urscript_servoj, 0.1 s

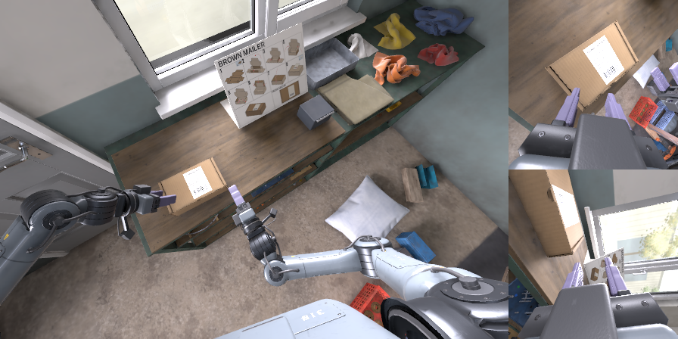R joints 7 20 -84 101 69 -11 -79, 401 3 130, 97 21 -10, 10 2 100, 43. L joints 41 64 -54 115 -63 -10 94, 442 231 161, 21 -42 -88, -56 -79 24, 49. Torso joints 546. Base. Head -17 69. Camera 213 -16 803, 35 -10 -93, -29 -96 0
servoj([0.1209, 0.3484, -1.4587, 1.7648, 1.2125, -0.2002, -1.3840]) # right
rq_move(139) # right
servoj([0.7220, 1.1161, -0.9400, 2.0053, -1.0972, -0.1806, 1.6467]) # left
rq_move(121) # left
set_torso([0.546])
set_base([0.000, 0.000, 0.0000])
set_head([-0.2893, 1.2008])

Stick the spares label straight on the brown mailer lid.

servoj([0.1343, 0.3845, -1.4693, 1.7991, 1.2236, -0.2095, -1.3792]) # right
rq_move(121) # right
servoj([0.7104, 1.1926, -0.9162, 2.0038, -1.0866, -0.1098, 1.6088]) # left
rq_move(122) # left
